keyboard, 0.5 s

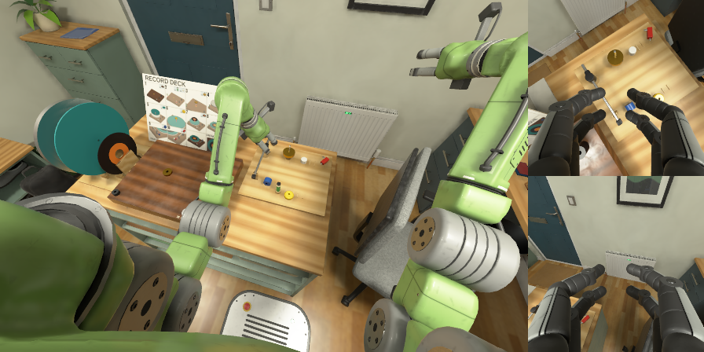R 422 248 534, 5 46 89, 100 -4 -4, 30, tips 18 -23 147, 18 23 147, -18 23 146, -18 -23 147. L 3 503 509, 31 90 30, 62 5 -78, 30, tips 18 23 147, 18 -23 147, -18 -23 147, -18 23 147. Base. Head 15 54. Camera 710, 0 81 59, 100 0 0

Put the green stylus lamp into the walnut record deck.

L> d60 f82 s63 k9 e8 j9
